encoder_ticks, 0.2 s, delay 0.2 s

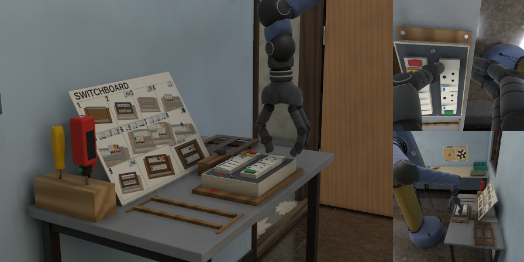R joints 81 55 -112 114 -66 -14 -30, 584 -341 88, -5 1 -100, -100 8 5, 53, tips 0 -39 177, 15 37 178, -15 37 178. Torso joints 815. Camera 136 995 467, 46 -86 -23, -88 -47 -2
2968,2678,776,3341,1298,1889,1711,53,0,-39,177,15,37,178,-15,37,178,815

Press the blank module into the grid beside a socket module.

2960,2673,762,3338,1302,1902,1713,53,0,-38,177,15,36,178,-15,37,178,815
